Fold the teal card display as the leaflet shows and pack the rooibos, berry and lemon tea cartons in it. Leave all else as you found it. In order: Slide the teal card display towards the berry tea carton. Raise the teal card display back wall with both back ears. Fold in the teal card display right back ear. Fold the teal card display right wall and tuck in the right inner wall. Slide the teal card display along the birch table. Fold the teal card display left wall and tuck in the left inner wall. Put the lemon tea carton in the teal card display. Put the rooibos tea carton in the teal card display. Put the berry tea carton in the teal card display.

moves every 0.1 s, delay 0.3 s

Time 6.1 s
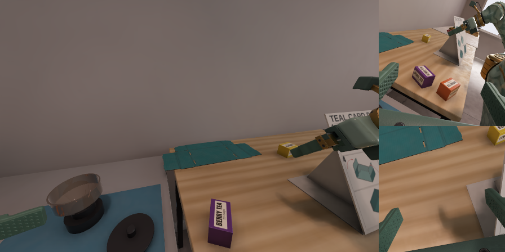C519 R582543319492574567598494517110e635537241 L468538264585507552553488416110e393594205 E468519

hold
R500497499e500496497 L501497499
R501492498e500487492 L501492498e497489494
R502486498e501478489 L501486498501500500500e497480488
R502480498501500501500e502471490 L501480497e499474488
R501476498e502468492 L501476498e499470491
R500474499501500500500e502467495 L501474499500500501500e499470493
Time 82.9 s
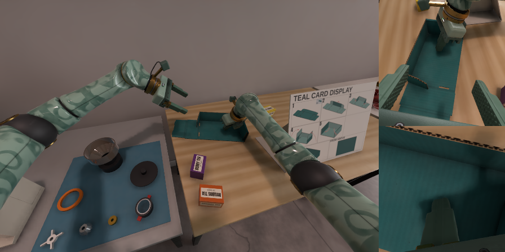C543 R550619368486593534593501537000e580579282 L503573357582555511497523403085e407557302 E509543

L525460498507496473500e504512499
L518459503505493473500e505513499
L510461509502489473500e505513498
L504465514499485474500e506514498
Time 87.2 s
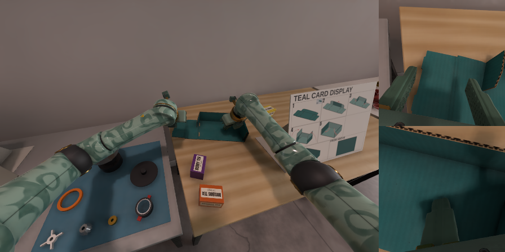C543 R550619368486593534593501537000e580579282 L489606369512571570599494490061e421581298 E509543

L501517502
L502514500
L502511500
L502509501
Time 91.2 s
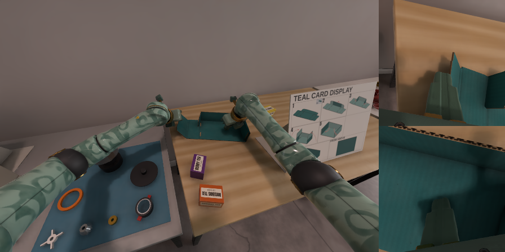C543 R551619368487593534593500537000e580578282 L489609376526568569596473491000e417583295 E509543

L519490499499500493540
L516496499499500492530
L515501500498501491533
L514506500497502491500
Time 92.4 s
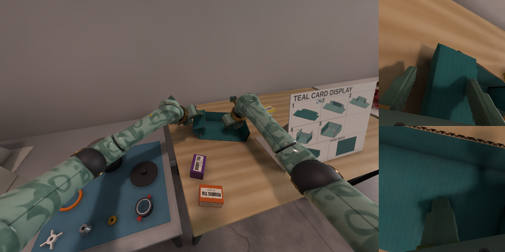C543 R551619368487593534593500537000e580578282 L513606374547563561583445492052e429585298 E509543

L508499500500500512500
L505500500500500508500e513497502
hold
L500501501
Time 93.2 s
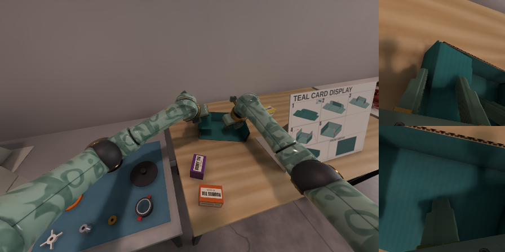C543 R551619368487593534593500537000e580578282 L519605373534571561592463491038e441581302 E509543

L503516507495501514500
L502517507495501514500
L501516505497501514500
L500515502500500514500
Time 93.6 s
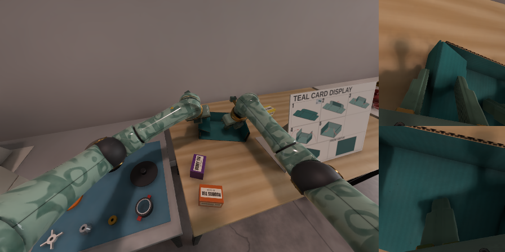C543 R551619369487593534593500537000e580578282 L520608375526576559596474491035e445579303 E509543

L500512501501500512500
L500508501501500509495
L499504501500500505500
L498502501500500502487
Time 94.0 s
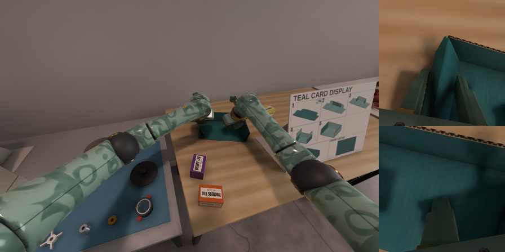C543 R551619368487593534593500537000e580578282 L520615376510582557599494491034e454575304 E509543

L495501501
L495500501500500500490
L493499501500500500490
L493498501500500500492
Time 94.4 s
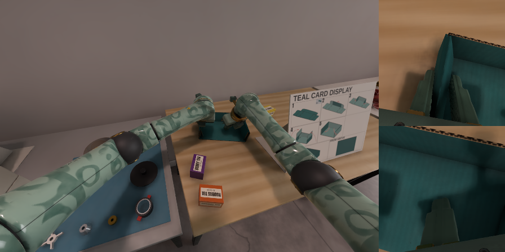C543 R551619368487593534593500537000e580578282 L519616376505582557600500490021e458574304 E509543

L494497502
L496497502
hold
hold
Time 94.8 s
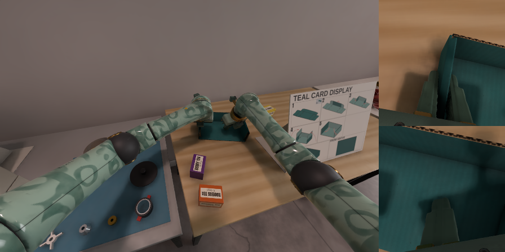C543 R550619368486593534593500537000e580578282 L517616376506582557600500490011e455575303 E509543

hold
hold
hold
L497497502500499502504
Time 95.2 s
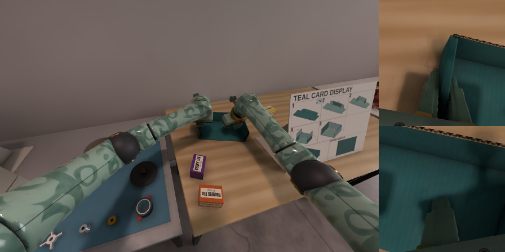C543 R550619368486593534593500537000e580578282 L517616376506582557600500490010e455575303 E509543

L496497502501499504508
L495497503501500505500
L495501502500500505500
L496505502
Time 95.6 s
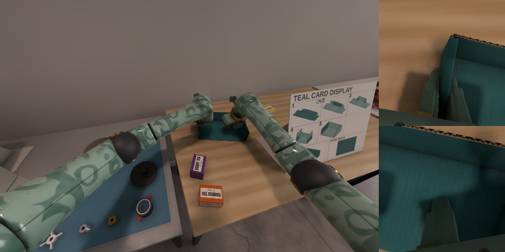C543 R550619368486593534593500537000e580578282 L517615376504582557600502491018e456574304 E509543

L497508501
L497511501
L497512501
L497514502
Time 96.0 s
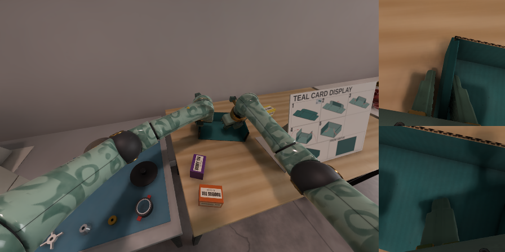C543 R550619369486593534593500537000e580579282 L516616377500582558599507490019e457573304 E509543

L497515502
L497515502
L497515503
L497516503
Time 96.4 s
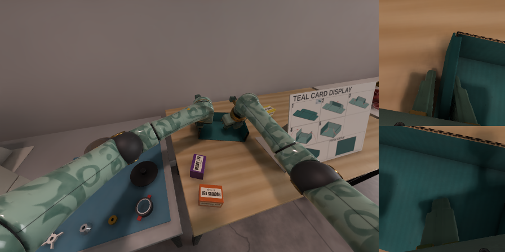C543 R550619369486593534593500537000e580579282 L516618377500583556599507491018e458574304 E509543

L497516503
hold
L497515504
hold
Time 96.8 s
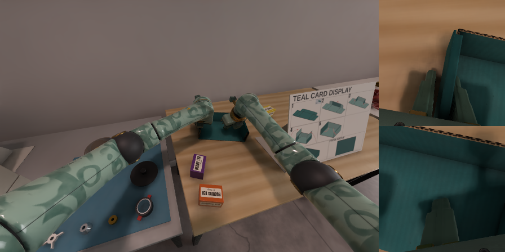C543 R551619369486593535593500537000e580579283 L516619376500584554599506490018e459574304 E509543

hold
L499509504506500499504
L501503504506500497516
L504493503506500496500
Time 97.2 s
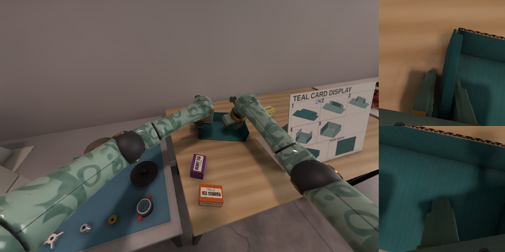C543 R551619369486593535593500537000e580579283 L516619376500585553599506490018e459574304 E509543

L506484502506500495512
L508480501
L506484500502500499500
L504491501
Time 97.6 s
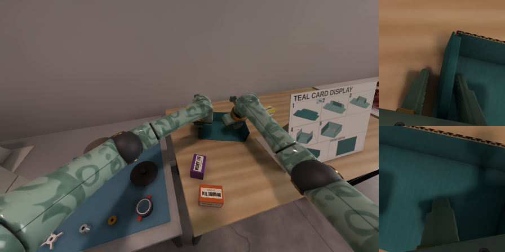C543 R551619368486593534593500537000e580579282 L517616376503584555600502491045e457574303 E509543

hold
hold
hold
R500498497499501500500 L499484491500503500503
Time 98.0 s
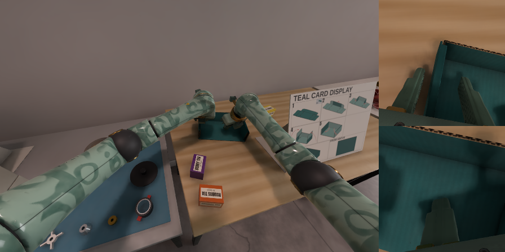C543 R551619368486593534593500537000e580579282 L519611376505582557600500491046e457572304 E509543

R499486496499502500510 L498467481500506500509
R498473495501503500509e501498501 L494459476502508500500
R498467493503503500523 L491457474503509499509
R497465490505504502500 L489457473503509499500
R497462488507505503530 L487457472504510499509
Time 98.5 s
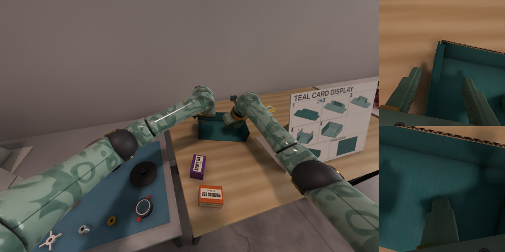C543 R550618367486593533593501536000e580578281 L519606373507582557599500487055e453572304 E509543

R497460483507504503500 L487456472504510498500
R495459479507502502510 L487455471504510498510
R493458476507500502500 L487456471504510498500
R492458473507499503511 L487456471504510498509
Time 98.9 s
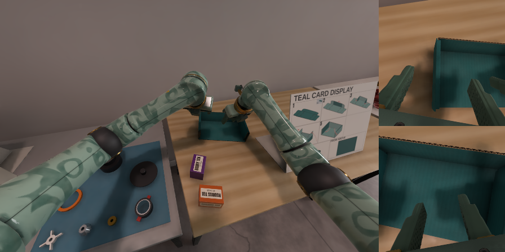C543 R549601363487590541595500530046e584579280 L514584360518578560596499472073e442571306 E509543

R491458472507498503500 L487456471504510499500
R491458472507497503511e511489501 L487456470504511499509
R491457472506497503500e511485502 L487456470504511498500
R491457472506498502510e513479503 L487456470504510498509
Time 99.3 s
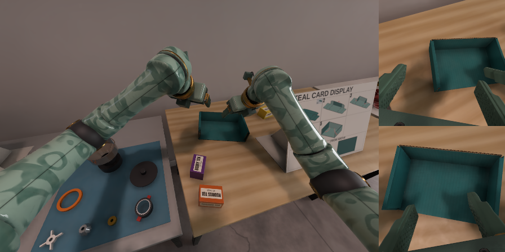C543 R547585355485585551596500528067e591578278 L509567349529573561591498459091e432564307 E509543

R491456472507498502500e514475504 L487455470504510498500
R491457472506497503511e513473504 L488459472504510499500
R491457471506497503500e513469504 L493474482502507499500
R491456471507497502510e512466504
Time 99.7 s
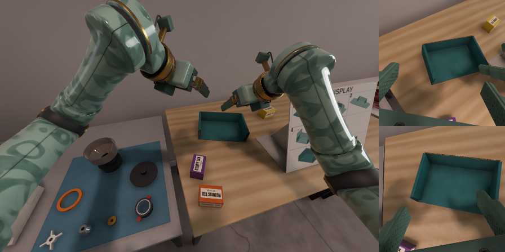C543 R543566342479578559595501532088e597571278 L503548336541568561584499445109e423553308 E509543

R492457472507497502500e510464503 L500498499500500500500
R492460473506498503500e508465501
R495475482503498502500
hold
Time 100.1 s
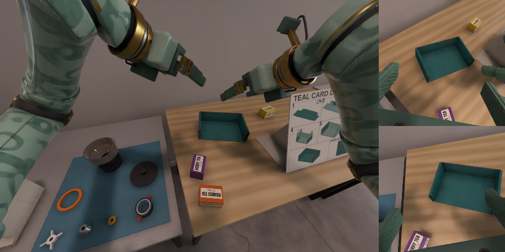C543 R540547330475570567594500535109e602558280 L499534327549564559577500436110e419545308 E509543

hold
R500500500500500500500
R499499499
hold
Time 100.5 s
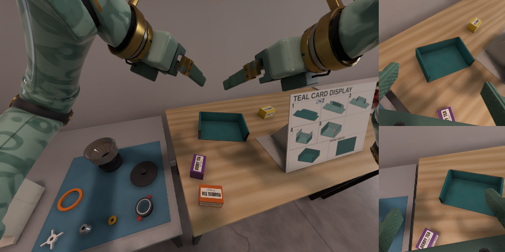C543 R537534321471564571593500538109e605549280 L499534327549564559577500436110e419545308 E509543

hold
hold
L499499499
hold
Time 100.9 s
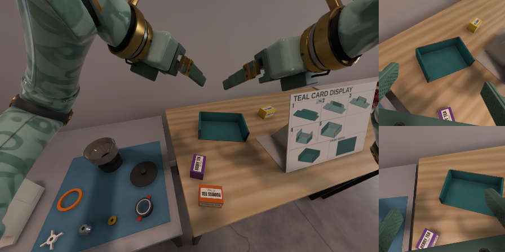C543 R537534321471565571593500538109e605549280 L499534327549564559577500436110e419545308 E509543

hold
hold
B499497499
B496488497
B493477494
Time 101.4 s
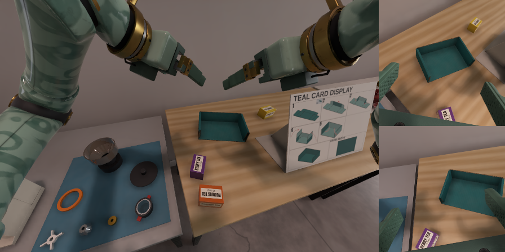C543 R537534321471565571593500538109e605549280 L499534327549564559577500436110e419545308 E509543

B490467492
B488461490
B488461490
B489466492
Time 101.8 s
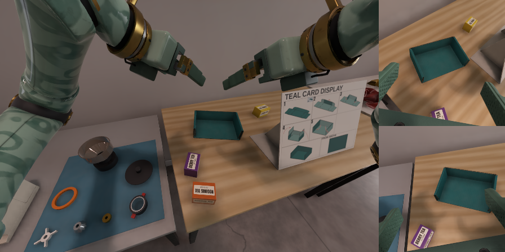C543 R537534321471565571593500538109e603549281 L499534327549564559577500436110e417545308 E509543

B492473494
B496485496
B499493497
B503492495
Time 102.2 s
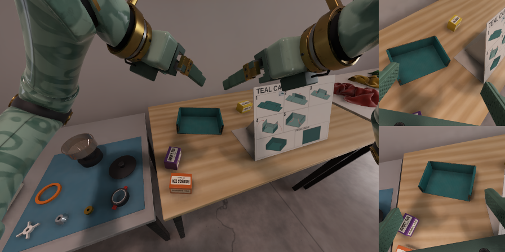C543 R537534321471565571593500538109e604549280 L499534327548565559577500436110e419545308 E509543

B508486490
B512479484
B514473479
B517468476
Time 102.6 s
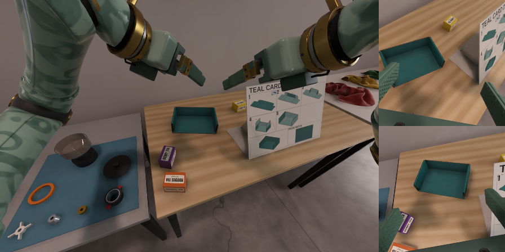C543 R537534321471565571593500538109e606549280 L499534327549564559577500436110e420545308 E509543

B519463474
B520461472
B521460470
B520461471
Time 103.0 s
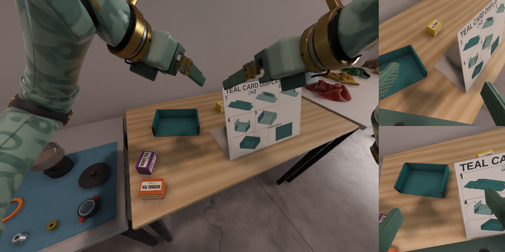C543 R537534321471565571593500538109e605549280 L499534327549564559577500436110e420545308 E509543

B519463473
B517467476
B515472479
B512478484
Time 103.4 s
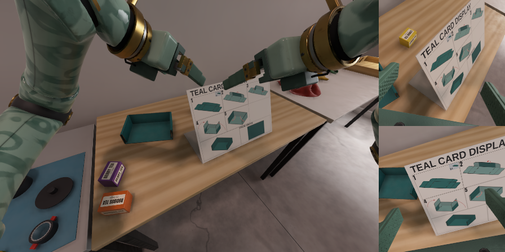C543 R537534321471565571593500538109e605549280 L499534327549565559577500436110e419545308 E509543

B508485489
B504492494
hold
B503501498
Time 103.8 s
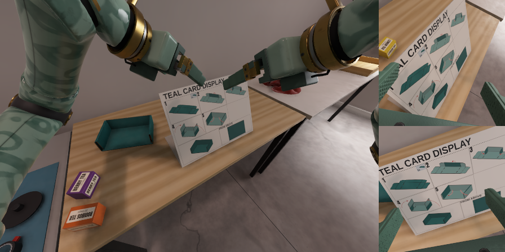C543 R537534321471565571593500538109e603549280 L499534327548565559577500436110e417545307 E509543

B507503495
B509503493
B512504491
L500499498 B515506489
